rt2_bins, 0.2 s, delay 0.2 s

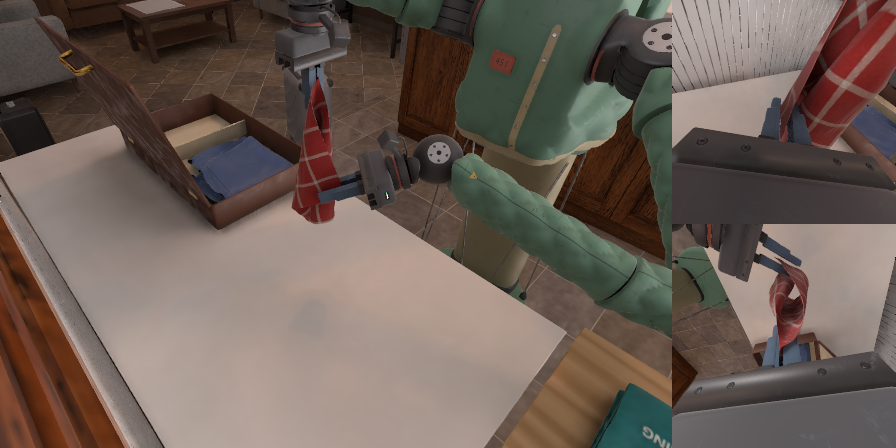R 716 -106 423, 0 0 -100, 100 -1 0, 2. L 748 -41 280, 74 -60 -30, -62 -78 0, 11. Base. Camera 1146 394 736, -52 -53 -67, -72 69 1

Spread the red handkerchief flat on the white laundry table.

0 128 128 128 128 128 128 255 128 128 128 127 129 128 236 128 128 128
